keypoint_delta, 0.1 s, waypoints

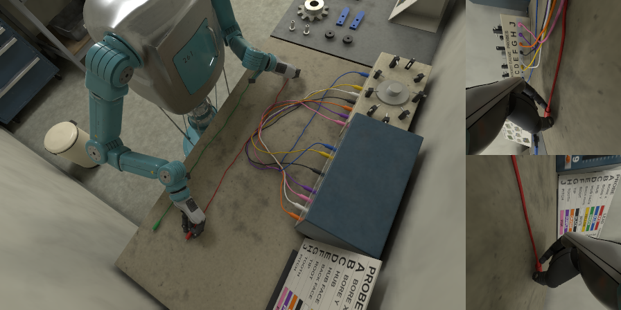R -253 809 56, -35 71 -62, 85 -5 -53, 10, tips 13 29 124, 15 65 125, 7 43 74. L 146 810 702, 40 71 58, -85 5 53, 10, tips 13 -29 124, 15 -65 125, 6 -43 74. Base. Camera 821, -12 92 38, 99 13 0

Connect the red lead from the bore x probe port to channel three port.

R500503500504499495495500502t502505500i500495500m500500500 L500504500509498496493499506t503491498i501509497m500500498 B500500500
